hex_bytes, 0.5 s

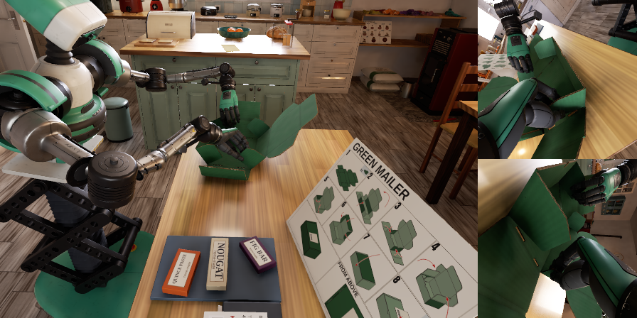R 19 545 903, 68 72 -9, 13 0 99, 0, tips 13 37 124, 22 49 125, 4 50 124, -15 47 121, -28 49 110. L -29 541 1159, 20 98 -4, 14 1 99, 0, tips 17 -42 124, 26 -53 124, 3 -54 126, -12 -46 120, -28 -51 109. Base. Camera 1400, 1 52 85, 100 -3 0

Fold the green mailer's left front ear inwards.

94C811852800800800FFF8118097F780581180D7FC8188168047F97F480080080074F7E192A800800800FFD7F880C80A80A7F58067FF8137F8800800800800800800800800800
